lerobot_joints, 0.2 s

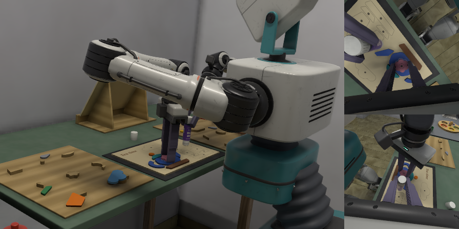R joints 76 52 -68 125 -69 62 -29, 338 -19 118, -10 72 -69, 99 14 0, 23. L joints 104 28 -100 121 -81 81 -29, 338 71 28, 0 0 -100, -86 51 0, 39. Torso joints 221. Camera -374 1050 469, 57 -78 -25, -79 -60 9
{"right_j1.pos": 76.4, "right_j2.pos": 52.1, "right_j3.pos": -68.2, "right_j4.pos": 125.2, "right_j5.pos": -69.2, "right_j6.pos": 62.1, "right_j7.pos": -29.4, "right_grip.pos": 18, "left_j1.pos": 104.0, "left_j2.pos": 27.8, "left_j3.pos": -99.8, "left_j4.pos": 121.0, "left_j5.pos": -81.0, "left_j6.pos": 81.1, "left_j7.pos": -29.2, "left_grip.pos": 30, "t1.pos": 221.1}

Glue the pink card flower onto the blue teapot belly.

{"right_j1.pos": 76.4, "right_j2.pos": 52.1, "right_j3.pos": -68.1, "right_j4.pos": 125.2, "right_j5.pos": -69.1, "right_j6.pos": 62.1, "right_j7.pos": -29.4, "right_grip.pos": 0, "left_j1.pos": 103.5, "left_j2.pos": 27.8, "left_j3.pos": -100.1, "left_j4.pos": 121.0, "left_j5.pos": -81.6, "left_j6.pos": 80.7, "left_j7.pos": -29.0, "left_grip.pos": 25, "t1.pos": 221.0}
